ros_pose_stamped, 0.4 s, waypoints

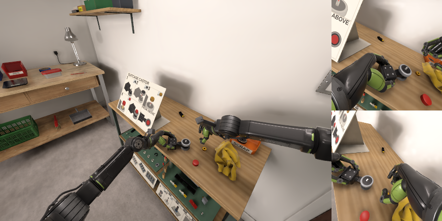R 571 -189 95, 9 26 -96, 99 -14 6, 21, tips 17 22 106, 17 71 107, 6 43 74, -10 40 66, -21 39 59. L 594 -55 30, -8 -82 -56, -99 12 -3, 45, tips 19 -17 124, 26 -77 125, 8 -77 125, -10 -43 56, -22 -41 51. Base. Camera 108 -3 576, 83 -2 -56, -3 -100 0
right_pose: {position: {x: 0.5710, y: -0.1893, z: 0.0953}, orientation: {x: -0.746, y: -0.651, z: -0.120, w: 0.068}}
right_gripper: {position: 0.0205}
right_thumb: {thumb_x: 0.0168, thumb_y: 0.0217, thumb_z: 0.1064}
right_index: {index_x: 0.0169, index_y: 0.0714, index_z: 0.1072}
right_middle: {middle_x: 0.0065, middle_y: 0.0432, middle_z: 0.0738}
right_ring: {ring_x: -0.0100, ring_y: 0.0401, ring_z: 0.0662}
right_little: {little_x: -0.0215, little_y: 0.0390, little_z: 0.0592}
left_pose: {position: {x: 0.5939, y: -0.0546, z: 0.0296}, orientation: {x: 0.583, y: -0.664, z: 0.320, w: 0.342}}
left_gripper: {position: 0.0450}
left_thumb: {thumb_x: 0.0188, thumb_y: -0.0173, thumb_z: 0.1241}
left_index: {index_x: 0.0257, index_y: -0.0775, index_z: 0.1255}
left_middle: {middle_x: 0.0075, middle_y: -0.0771, middle_z: 0.1251}
left_ring: {ring_x: -0.0100, ring_y: -0.0428, ring_z: 0.0556}
left_little: {little_x: -0.0218, little_y: -0.0413, little_z: 0.0507}
base: {forward: 0.0000, left: 0.0000, turn_left: 0.000}

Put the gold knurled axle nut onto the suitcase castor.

right_pose: {position: {x: 0.5680, y: -0.2191, z: 0.0906}, orientation: {x: -0.670, y: -0.741, z: -0.031, w: 0.019}}
right_gripper: {position: 0.0189}
right_thumb: {thumb_x: 0.0166, thumb_y: 0.0214, thumb_z: 0.1067}
right_index: {index_x: 0.0168, index_y: 0.0684, index_z: 0.1075}
right_middle: {middle_x: 0.0065, middle_y: 0.0437, middle_z: 0.0737}
right_ring: {ring_x: -0.0100, ring_y: 0.0401, ring_z: 0.0657}
right_little: {little_x: -0.0206, little_y: 0.0391, little_z: 0.0589}
left_pose: {position: {x: 0.5911, y: -0.0546, z: 0.0137}, orientation: {x: 0.589, y: -0.664, z: 0.309, w: 0.343}}
left_gripper: {position: 0.0300}
left_thumb: {thumb_x: 0.0215, thumb_y: -0.0704, thumb_z: 0.0991}
left_index: {index_x: 0.0207, index_y: -0.0475, index_z: 0.1165}
left_middle: {middle_x: 0.0053, middle_y: -0.0493, middle_z: 0.1143}
left_ring: {ring_x: -0.0101, ring_y: -0.0426, ring_z: 0.0556}
left_little: {little_x: -0.0214, little_y: -0.0413, little_z: 0.0508}
base: {forward: 0.0002, left: 0.0001, turn_left: 0.000}
